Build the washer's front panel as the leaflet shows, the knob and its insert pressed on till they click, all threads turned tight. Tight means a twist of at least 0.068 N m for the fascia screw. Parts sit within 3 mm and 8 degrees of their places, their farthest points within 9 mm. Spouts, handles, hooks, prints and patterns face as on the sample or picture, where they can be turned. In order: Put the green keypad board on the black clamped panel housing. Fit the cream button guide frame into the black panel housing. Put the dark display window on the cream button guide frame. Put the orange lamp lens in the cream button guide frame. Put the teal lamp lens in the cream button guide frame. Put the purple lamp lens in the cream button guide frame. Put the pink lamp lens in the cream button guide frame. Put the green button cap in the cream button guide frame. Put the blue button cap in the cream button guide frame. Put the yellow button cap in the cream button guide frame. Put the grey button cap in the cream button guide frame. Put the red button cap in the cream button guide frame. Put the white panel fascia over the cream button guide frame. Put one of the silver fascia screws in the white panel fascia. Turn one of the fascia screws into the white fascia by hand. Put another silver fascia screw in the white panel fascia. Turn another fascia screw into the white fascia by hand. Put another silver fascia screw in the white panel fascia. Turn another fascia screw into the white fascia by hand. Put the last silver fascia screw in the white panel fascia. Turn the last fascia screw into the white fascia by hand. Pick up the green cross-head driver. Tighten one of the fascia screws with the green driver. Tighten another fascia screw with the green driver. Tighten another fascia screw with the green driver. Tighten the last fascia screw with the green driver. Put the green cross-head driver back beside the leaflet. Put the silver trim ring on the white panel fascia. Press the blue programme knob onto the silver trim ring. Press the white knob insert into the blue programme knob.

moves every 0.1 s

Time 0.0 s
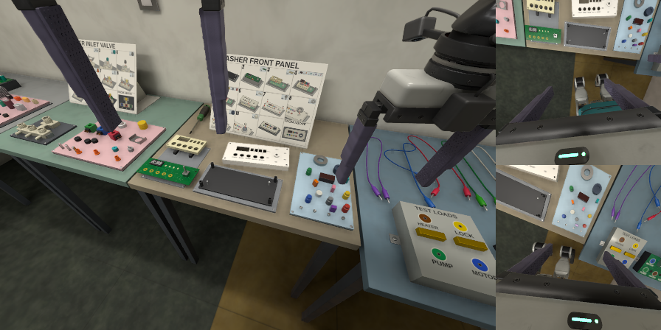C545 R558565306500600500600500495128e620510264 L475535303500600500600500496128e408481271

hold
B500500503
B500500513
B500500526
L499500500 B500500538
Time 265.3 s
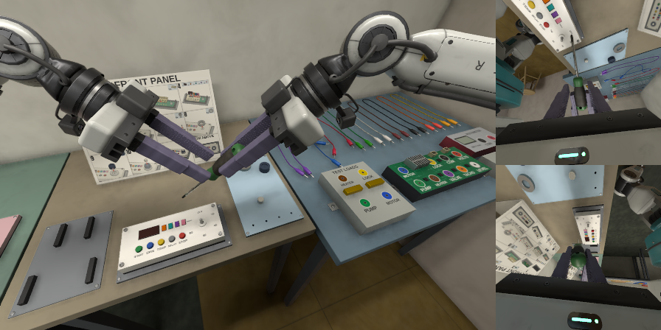C545 R489564315429571498503500400032e605524285 L480564315570571502497500600046e374520266

L454491497
R498499499500498499500 L452503497
R496498497500494498500 L452513496
R493497494501487495500 L453519496
R490496492502480491500 L453521496
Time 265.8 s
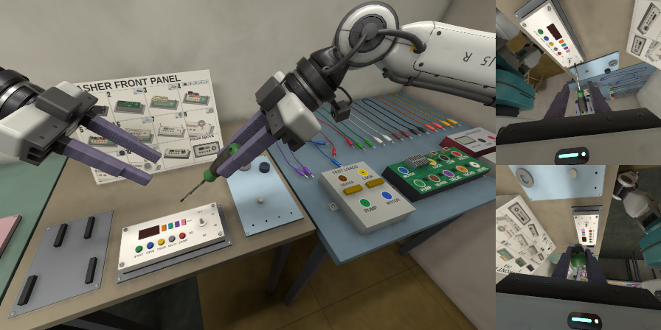C545 R488564314433574491513500401032e600524287 L454566313571571502497500600046e365530250

R488494490503475489500 L453520496
R487493489504473488500 L455519496
R486493489506472488500 L461517496
R486493490507472489500 L467514497
R487493492508472490500 L476510498
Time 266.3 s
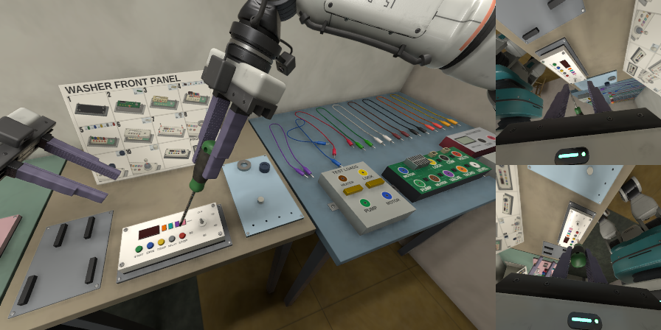C545 R481560308461587471560500420032e573517296 L432576311571571502497500600046e363536238

R487493493509472491500 L485506499
R487492493510471493500 L492503500
R486492494511471494500e457482491
R486493495512472494500
R485493495513472495500
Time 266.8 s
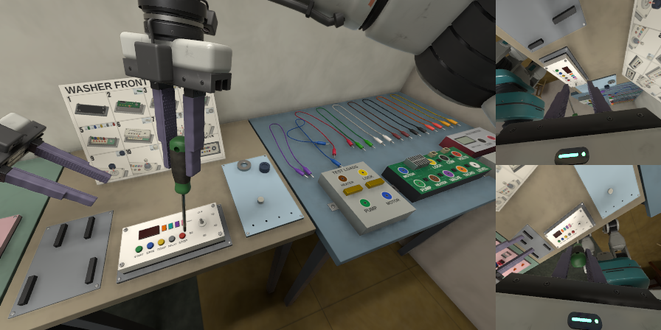C545 R473556305490596475593500463032e547508293 L427578311570571502497500600046e362537237

R484492495513472497500
R485492496512474499500
R491495498507483500500
R497498500 L500500500
hold
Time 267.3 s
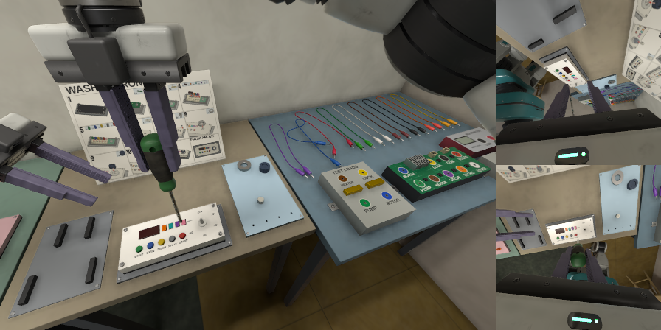C545 R467553303500599490600500499032e537504289 L428578311570571502497500600046e362537237

R500500500
hold
hold
B500500501
B500500508
B500500522
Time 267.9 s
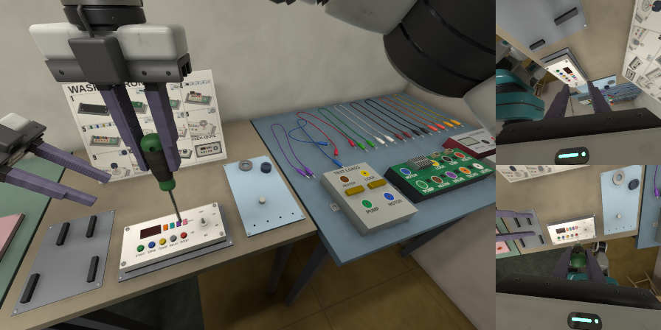C545 R467553303500599490600500498032e538504288 L427578311570571502497500600046e362537238

L499500499 B500500537
R499500499 B500500551
R499500499 B500500561
B500500568
R499499500 L500500499500499500500 B500500570
